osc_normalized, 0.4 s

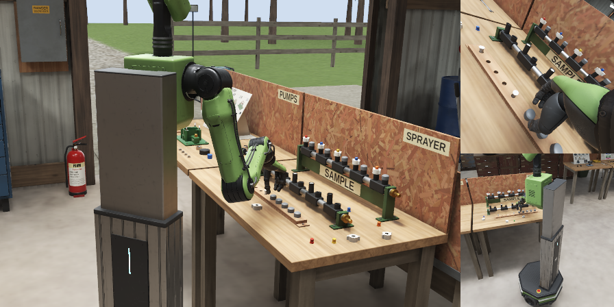R 435 -259 61, 0 0 -100, 93 -36 0, 34, tips 15 22 124, 24 72 125, 6 71 125, -10 40 66. Base. Camera -1433 -888 743, 88 39 -27, 40 -91 2

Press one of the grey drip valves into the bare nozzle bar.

[0.001, -0.002, -0.015, 0.000, 0.000, 0.000, 0.28, 0.000, 0.000, 0.000, 0.000, 0.000, 0.000, 0.000, 0.000, 0.000, 0.000, 0.000, 0.000, 0.000, 0.000, 0.000]
